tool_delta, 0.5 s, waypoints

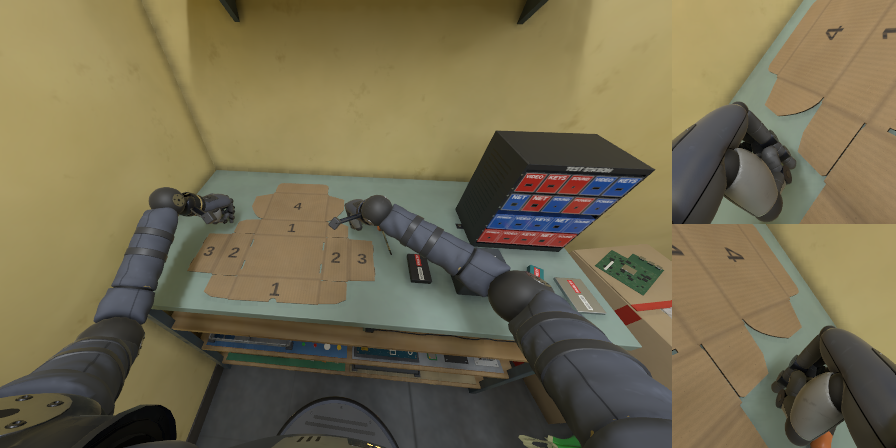R 58 539 514, 5 99 15, -33 -13 94, 0, tips 21 44 81, 18 48 125, 6 44 74, -10 40 66, -22 39 59. L -359 539 539, -2 99 16, -44 13 -89, 0, tips 21 -44 81, 17 -48 124, 6 -44 74, -10 -40 66, -22 -39 59. Base. Head 7 46. Camera 571, 0 72 70, 100 0 0

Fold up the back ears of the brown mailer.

R502496519499500500500t500501499i500501500m500500500r500500500l500500500 L502504519501499500500t500500500i499500501m500500500r500500500l500500500 B500500500
